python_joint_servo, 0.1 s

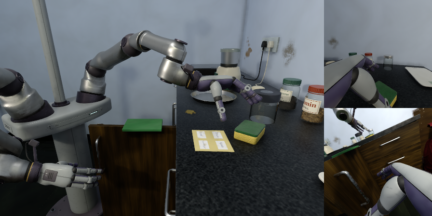R joints 32 61 137 -68 -54 33, 392 -146 674, -12 84 -53, 99 15 2, 106, tips 16 -13 135, 28 115 137, 5 116 138, -18 116 134. L joints -13 68 39 88 -39 -55, 847 129 932, 70 -16 -69, -52 -78 -35, 106, tips 17 13 136, 28 -115 137, 5 -116 138, -18 -116 134. Camera 972 -436 1129, -56 75 -34, 81 59 -2
right.servo_j([0.562, 1.058, 2.383, -1.190, -0.945, 0.579])
right.gripper.move(0.106)
right.move_thumb(0.016, -0.013, 0.135)
right.move_index(0.028, 0.115, 0.137)
right.move_middle(0.005, 0.116, 0.138)
right.move_ring(-0.018, 0.116, 0.134)
left.servo_j([-0.230, 1.178, 0.681, 1.544, -0.677, -0.959])
left.gripper.move(0.106)
left.move_thumb(0.017, 0.013, 0.136)
left.move_index(0.028, -0.115, 0.137)
left.move_middle(0.005, -0.116, 0.138)
left.move_ring(-0.018, -0.116, 0.134)

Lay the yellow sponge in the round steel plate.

right.move_index(0.029, 0.115, 0.138)
right.move_middle(0.005, 0.116, 0.137)
left.servo_j([-0.238, 1.215, 0.630, 1.533, -0.724, -0.845])
left.gripper.move(0.105)
left.move_middle(0.005, -0.117, 0.138)
